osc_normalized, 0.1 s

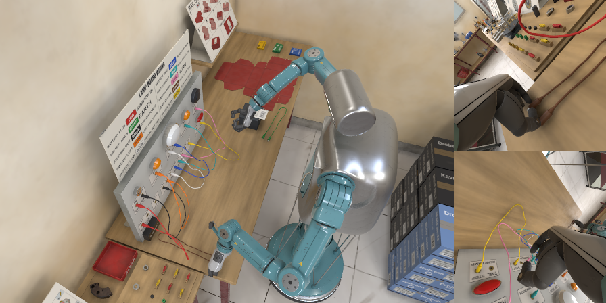R 540 -199 206, 92 7 -38, -32 70 -64, 13, tips 18 27 106, 17 67 108, 6 44 74. L 391 415 -2, -2 -16 -99, -15 -98 16, 4, tips 17 -33 107, 18 -60 107, 6 -43 74. Base. Camera 200 877 1329, 20 -61 -77, -95 -32 0

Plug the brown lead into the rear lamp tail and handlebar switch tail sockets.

[0.000, 0.000, 0.000, 0.000, 0.000, 0.000, 0.73, 0.000, 0.000, 0.000, 0.000, 0.000, 0.000, 0.000, 0.000, 0.000, 0.000, 0.000, 0.000, 0.000, 0.000, 0.000, 0.98, 0.000, -0.011, 0.000, 0.002, 0.009, 0.004, 0.000, 0.000, 0.000, 0.000, 0.000, 0.000]
